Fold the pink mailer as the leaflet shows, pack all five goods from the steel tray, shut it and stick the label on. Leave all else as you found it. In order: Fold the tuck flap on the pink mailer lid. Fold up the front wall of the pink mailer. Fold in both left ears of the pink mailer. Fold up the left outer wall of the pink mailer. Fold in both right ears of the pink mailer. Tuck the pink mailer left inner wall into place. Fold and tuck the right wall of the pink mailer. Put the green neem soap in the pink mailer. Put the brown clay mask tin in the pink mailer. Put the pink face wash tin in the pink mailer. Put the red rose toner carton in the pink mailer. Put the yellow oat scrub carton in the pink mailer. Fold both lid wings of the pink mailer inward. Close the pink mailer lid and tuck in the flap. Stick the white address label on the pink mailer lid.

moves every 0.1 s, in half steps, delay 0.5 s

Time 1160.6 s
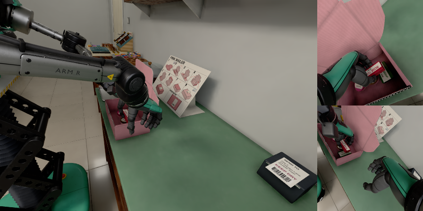C529 R490576348486599501555507583043t515518625i521576625m504576625r488577622l473578609e429502268 L473602398500600500410500456027t515476624i521434626m504434625r488435622l473438609e396534451

L500502500t500491498i500505499m500503499r500502499
L500504500t500499500i500501500m500501500r500501500
Lt500501500i500499500m500499500r500499500l500499500
Lt500501500i500498500m500498500r500498500l500498500
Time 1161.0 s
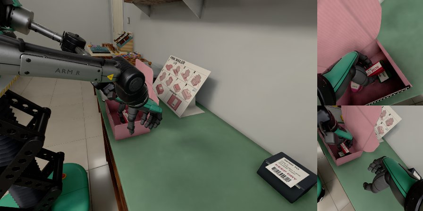C529 R490576348486599501555507583043t515518625i521576625m504576625r488577622l473578609e429502268 L473604398500600500410500456027t515476624i521434626m504434625r488435622l473438609e396535451

Lt500501500i500497500m500497500r500497500l500497500
L500494500t500502500i500497500m500497500r500497500l500496500
L500468500t500507500i500490500m500491500r500490500l500487500
L498438503t500512500i500486499m500486500r500490500l500480500
L492422514t500515500i500483499m500484500r500485500l499478500
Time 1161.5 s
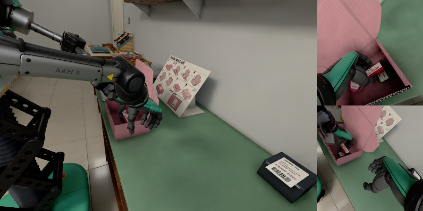C529 R490576348486599501555507583043t515518625i521576625m504576625r488577622l473578609e429502268 L473605398500600500410500456030t515479625i522433626m504434625r488435622l473438609e396536451

L484426528i499488499m500487500r500488500l500487499e496466542
L470454560r500489499e478472566
L457484587500502500500t500502500l501499500e453484585
L447500603e436490592
